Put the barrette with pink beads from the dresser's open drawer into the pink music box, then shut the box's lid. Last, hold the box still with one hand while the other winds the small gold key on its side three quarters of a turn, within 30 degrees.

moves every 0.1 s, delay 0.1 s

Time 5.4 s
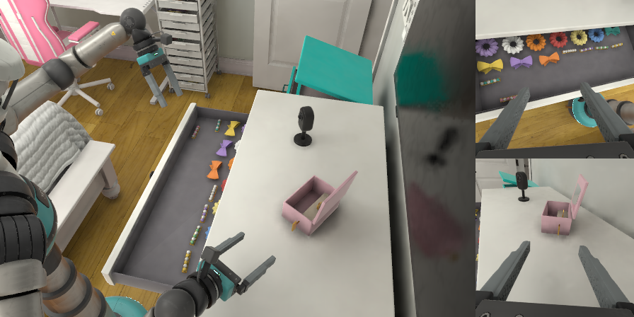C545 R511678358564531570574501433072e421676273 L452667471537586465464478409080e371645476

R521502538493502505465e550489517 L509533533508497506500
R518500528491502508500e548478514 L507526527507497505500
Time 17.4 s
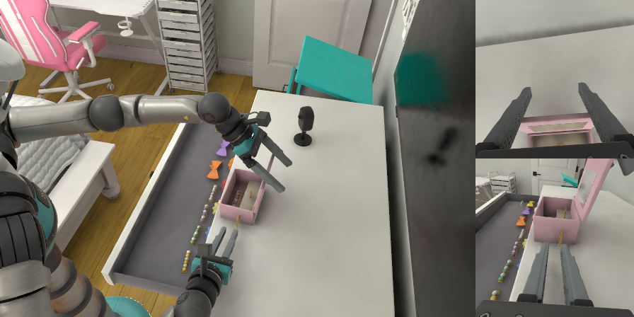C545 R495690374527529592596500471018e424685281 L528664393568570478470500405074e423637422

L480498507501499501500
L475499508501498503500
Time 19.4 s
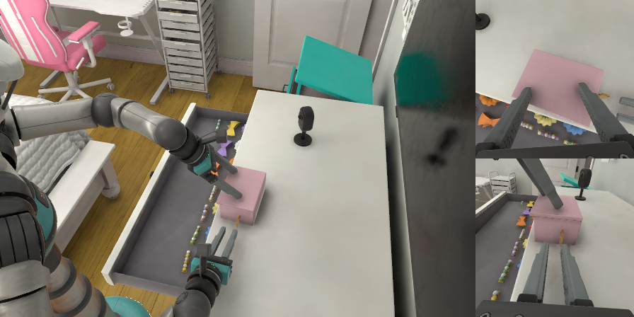C545 R495689374527529592596500471018e424685281 L499681402560580508513500401074e415650441

R506502505
R509503509500501500500
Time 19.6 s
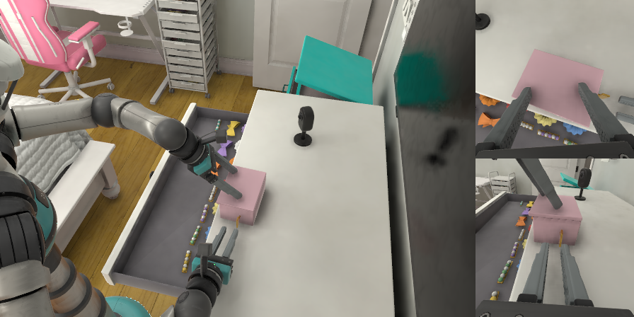C545 R496690375527529592596500471018e425685282 L499681402560580508513500401074e415650441

R511503512
R510502513
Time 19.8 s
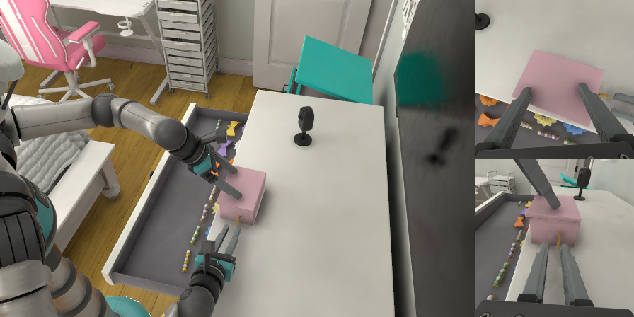C545 R498690377528529591596500471018e428686283 L499681402560580508513500401074e415650441

R508502512500500500496
R505501509
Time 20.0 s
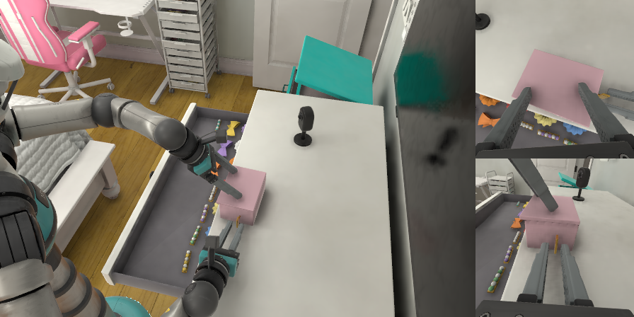C545 R499691379528529591596500471018e429686284 L499681402560580508513500401074e415650441

R503501506500500500496
hold
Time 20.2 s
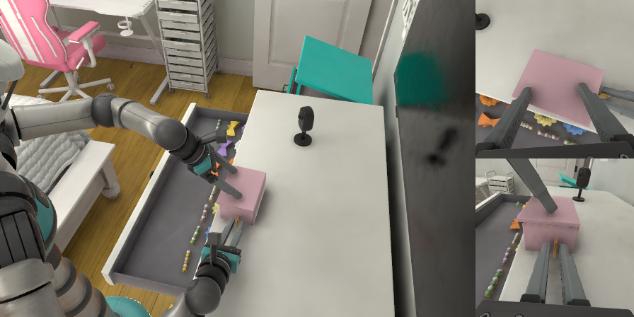C545 R500691381528529591596500471011e431686285 L499681402560580508513500401074e415650441

R501500501500500500497
hold
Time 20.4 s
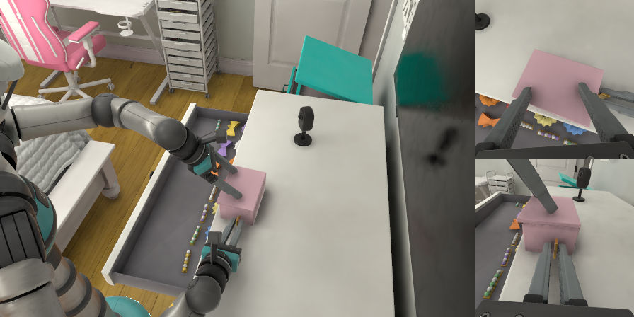C545 R500691382528529591596500470005e431686286 L499681402560580508513500401074e415650441

R501500501500500500497
hold
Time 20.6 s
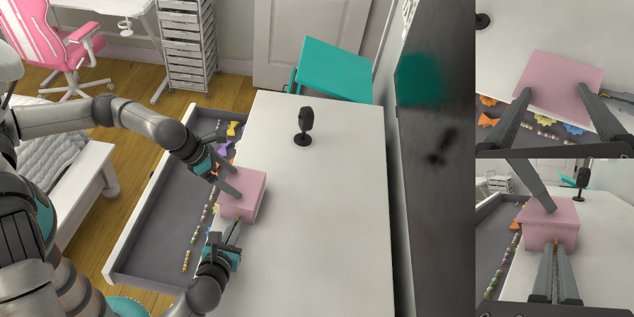C545 R500691382528529591596500470004e431686286 L499681402560580508513500401074e415650441

R500500501501500502500
R500500501503503510500
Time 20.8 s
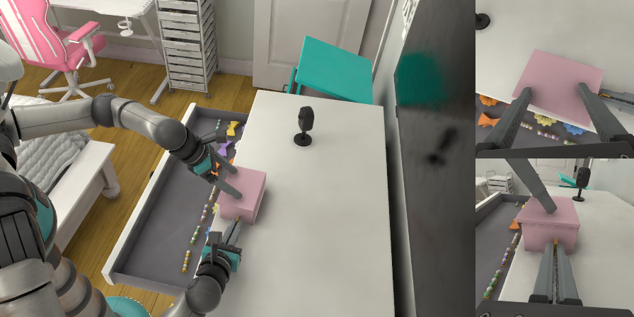C545 R500691382528529591595501470004e431686286 L499681402560580508513500401074e415650441

R500500501507507522500
R500500501511512536505
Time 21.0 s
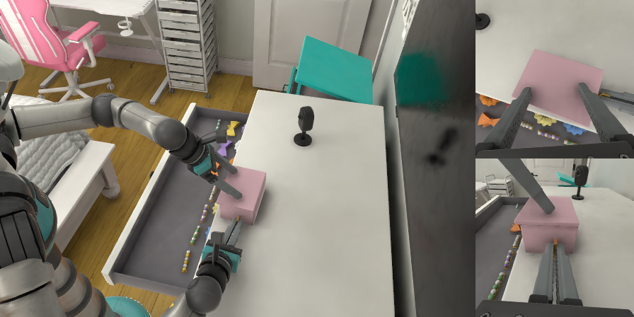C545 R500691382527529592593515467004e432686286 L499681402560580508513500401074e415650441

R501500500515517547500
R501500500516518551505
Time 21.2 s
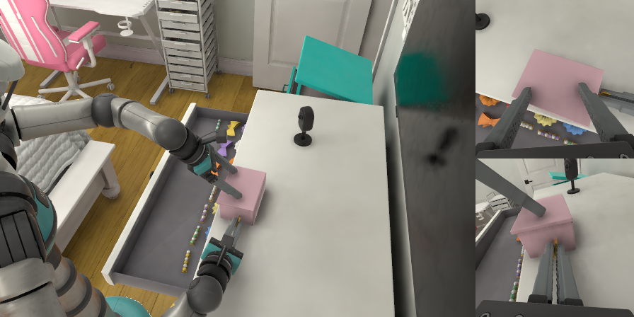C545 R500691382527530592579548461005e432685285 L499681402560580508513500401074e415650441

R501500500517518552505
R501501500517519552505
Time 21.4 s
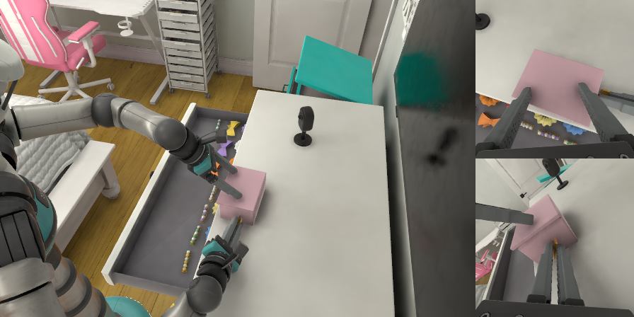C545 R500691382527529592550577461007e432684284 L499681402560580508513500401074e415650441

R501501500515518551505
R502501500512515542505
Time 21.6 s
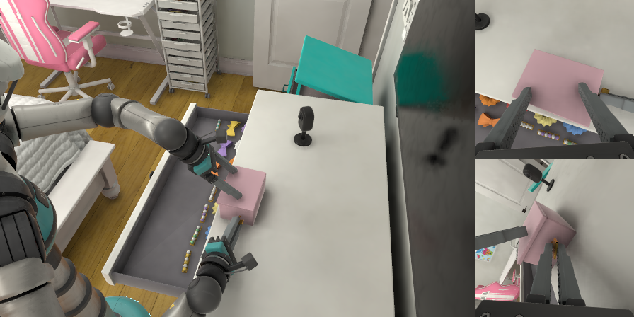C545 R500690382528529592523591465007e432684284 L499681402560580508513500401074e415650441

R502502500509511531510
R502502500506507519500
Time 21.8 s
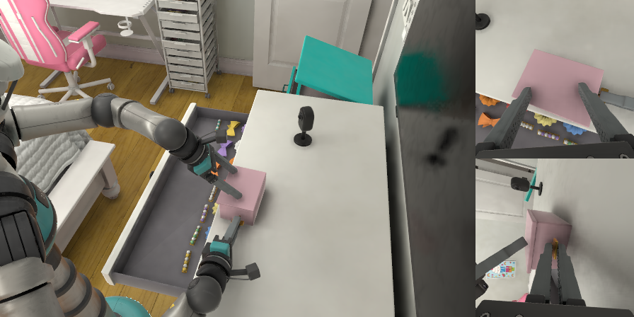C545 R500691382528529592489596473017e433682283 L499681402560580508513500401074e415650441

R501501499502504510500
R500501495
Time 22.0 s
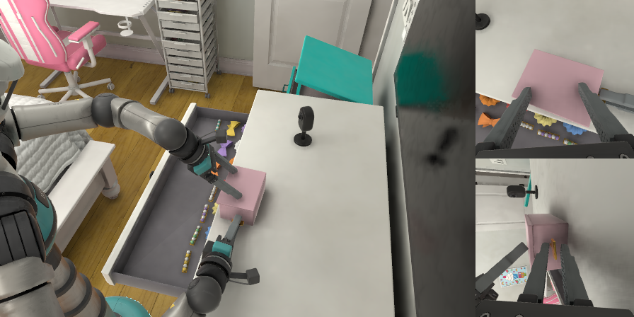C545 R500691382528529592482595476018e433682283 L499681402560580508513500401074e415650441

R498500491
R497501489
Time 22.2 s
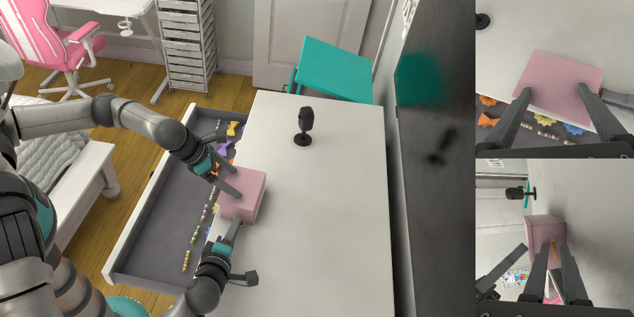C545 R499691380528530591480595475018e432681281 L499681402560580508513500401074e415650441

R498500489500499498500
R500501493497496490500
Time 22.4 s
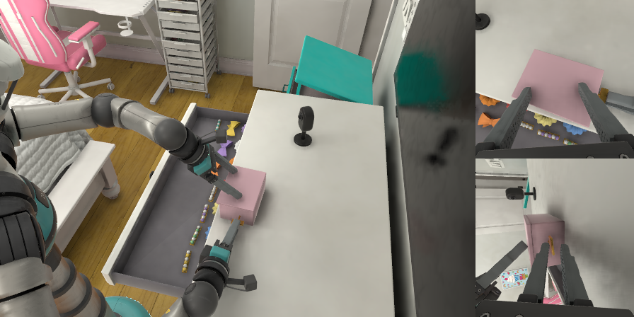C545 R498691378528530591480595475018e431681281 L499681402560580508513500401074e415650441

R501501498493493479500
R501500500489489465500
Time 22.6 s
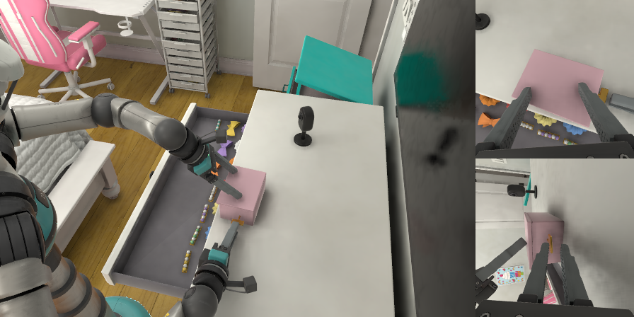C545 R498691377528529591491596472018e429681280 L499681402560580508513500401074e415650441

R501501500486485455500
R501501500485483451500
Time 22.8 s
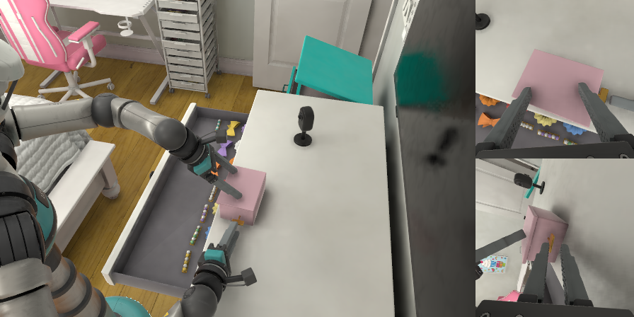C545 R498691377528529591521591464018e429682281 L499681402560580508513500401074e415650441

R501501500484484450500
R502500500484484449500
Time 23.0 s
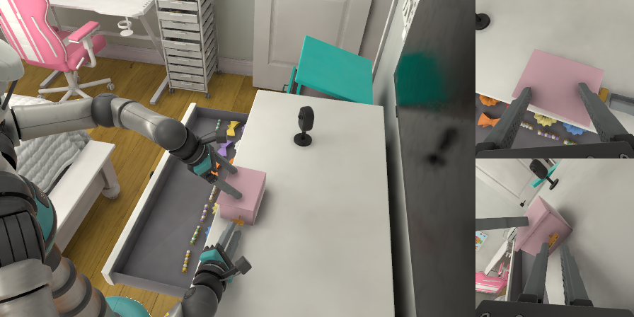C545 R498691377528529591564565459018e428685283 L499681402560580508513500401074e415650441

R501500501484483450500
R501501501484483450500
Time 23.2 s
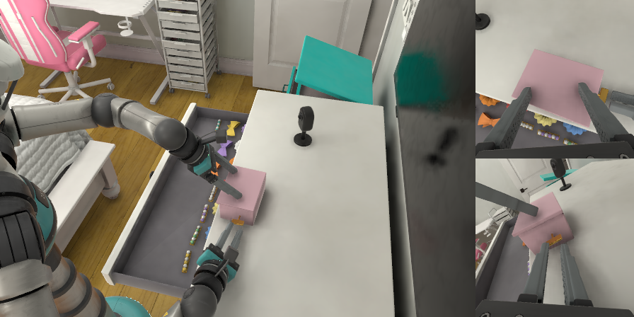C545 R498691377528529591582542461018e427685283 L499681402560580508513500401074e415650441

R501501500484483449500
R501500500484483449500
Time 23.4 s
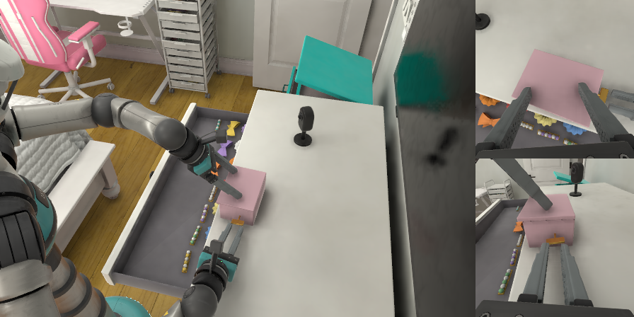C545 R498691377528529591596494472018e427687284 L499681402560580508513500401074e415650441

R501500500484483449500
R501501500484483450500
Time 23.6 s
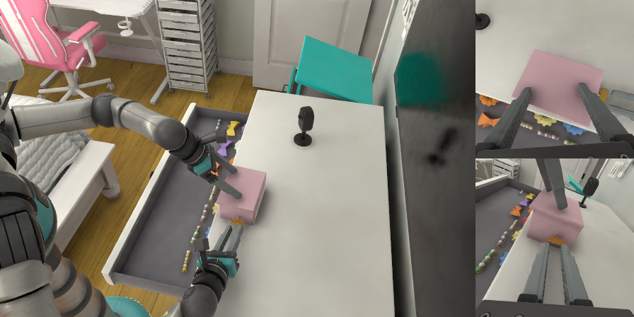C545 R498691377528529591592465483018e427687285 L499681402560580508513500401074e415650441

R502501500484483450500e498506506
R502501500484483449500
